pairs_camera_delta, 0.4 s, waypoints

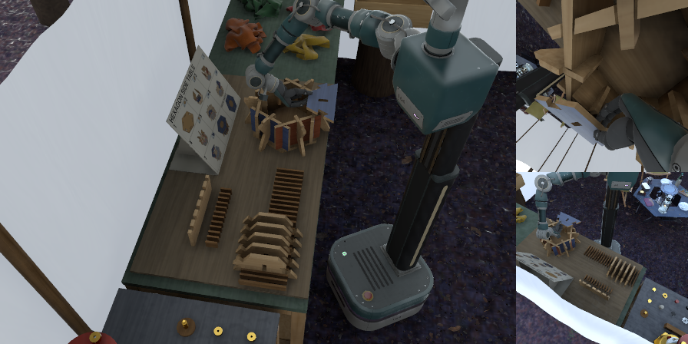R 194 -290 1803, 99 -9 -7, 11 66 74, 7, tips 15 35 125, 24 57 126, 7 57 126, -11 43 56, -22 42 51. Base. Camera 2191, -4 -63 -78

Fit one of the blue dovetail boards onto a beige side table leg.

position x=+0 y=+9 z=+10 rotation rx=-0.2 ry=+0.0 rz=-0.1 grip=-7 thumb thumb_x=-1 thumb_y=+18 thumb_z=-6 index index_x=-2 index_y=-8 index_z=-3 middle middle_x=-1 middle_y=-7 middle_z=-3 ring ring_x=+0 ring_y=+0 ring_z=+0 little little_x=+0 little_y=+0 little_z=+0 | base forward=+0 left=+0 turn_left=+0.0
